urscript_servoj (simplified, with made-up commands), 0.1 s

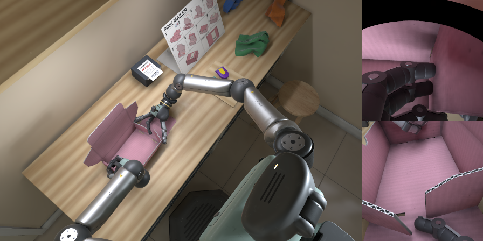R joints 60 35 -80 60 -52 47 115, 579 -79 852, -10 91 -41, 99 8 -8, 126, tips 0 -96 132, 23 87 141, 0 101 131, -23 -4 138. L joints 85 29 -111 112 -69 -57 89, 577 140 871, 69 11 -72, -14 99 2, 3, tips 0 27 148, 23 6 135, 0 6 137, -23 19 115. Torso joints 746. Base. Camera 214 185 1999, 23 -33 -91, -75 -66 5
right: servoj([1.0553, 0.6034, -1.3989, 1.0486, -0.9084, 0.8170, 2.0004])
right: rq_move(0)
right: set_thumb([0.000, -0.096, 0.132])
right: set_index([0.023, 0.087, 0.141])
right: set_middle([0.000, 0.101, 0.131])
right: set_ring([-0.023, -0.004, 0.138])
left: servoj([1.4757, 0.5027, -1.9446, 1.9479, -1.2065, -0.9994, 1.5514])
left: rq_move(248)
left: set_thumb([0.000, 0.027, 0.148])
left: set_index([0.023, 0.006, 0.135])
left: set_middle([0.000, 0.006, 0.137])
left: set_ring([-0.023, 0.019, 0.115])
set_torso([0.746])
set_base([0.000, 0.000, 0.0000])

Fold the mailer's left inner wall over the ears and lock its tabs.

right: servoj([1.0578, 0.5999, -1.4007, 1.0439, -0.9096, 0.8183, 2.0010])
right: set_index([0.023, 0.088, 0.141])
right: set_ring([-0.023, 0.006, 0.139])
left: servoj([1.4673, 0.5228, -1.9651, 1.9482, -1.1275, -1.0037, 1.4855])
left: rq_move(255)
left: set_thumb([0.000, 0.012, 0.144])
left: set_index([0.023, 0.011, 0.130])
left: set_middle([0.000, 0.010, 0.134])
left: set_ring([-0.023, 0.018, 0.118])
set_torso([0.745])
set_base([0.000, 0.000, 0.0002])
